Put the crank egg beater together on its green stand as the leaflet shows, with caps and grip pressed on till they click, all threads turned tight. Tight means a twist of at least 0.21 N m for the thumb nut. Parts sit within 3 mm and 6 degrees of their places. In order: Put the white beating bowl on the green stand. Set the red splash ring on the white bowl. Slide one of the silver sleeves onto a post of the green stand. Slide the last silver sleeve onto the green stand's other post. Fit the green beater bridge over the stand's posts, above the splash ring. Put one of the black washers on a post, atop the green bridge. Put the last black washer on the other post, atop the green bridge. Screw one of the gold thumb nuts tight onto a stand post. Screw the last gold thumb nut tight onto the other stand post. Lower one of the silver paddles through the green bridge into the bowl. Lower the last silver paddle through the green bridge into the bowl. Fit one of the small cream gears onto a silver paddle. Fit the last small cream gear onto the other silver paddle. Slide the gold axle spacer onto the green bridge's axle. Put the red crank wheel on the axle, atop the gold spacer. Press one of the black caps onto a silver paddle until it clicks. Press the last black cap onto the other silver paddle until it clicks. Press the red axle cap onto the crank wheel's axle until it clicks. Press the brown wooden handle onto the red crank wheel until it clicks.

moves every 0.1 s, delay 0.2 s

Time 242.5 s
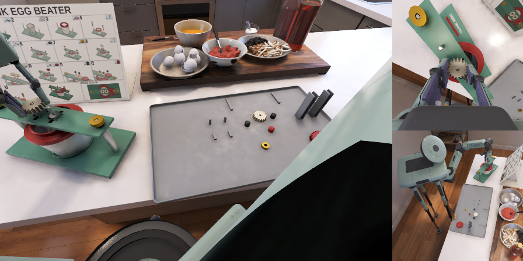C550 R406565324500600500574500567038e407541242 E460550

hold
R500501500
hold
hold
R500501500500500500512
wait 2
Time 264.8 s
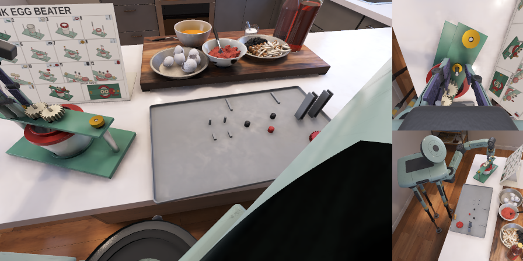C550 R393569328500600500483500599032e406542245 E460550

R500485501
R503471500
R508457499
R522461500500500500540e513474505
R543481500500500500540e510481496
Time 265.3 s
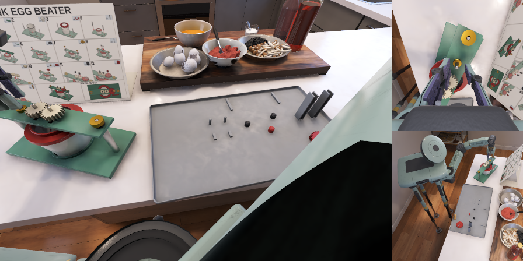C550 R394558327500600500483500599032e409537248 E460550

R559499499500500500540
R564507499500500500540
R563508499500500499538
R564508500
R566509499
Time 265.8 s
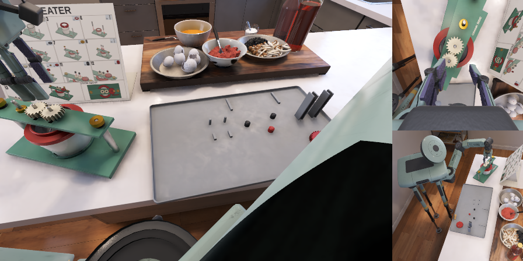C550 R422555328499600500483500599061e412530246 E460550

R565509499e504495513
R564509499e502500521
R566509500e501503530
R565510500e502504535
R564511499e503507542
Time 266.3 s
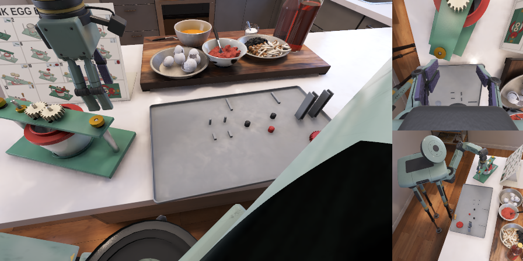C550 R456559328499600500483500599081e414528254 E460550

R564511499e508506546
R565511499e513505550
R565511499e519506553
R564511499e524504552
R565512500e530505555
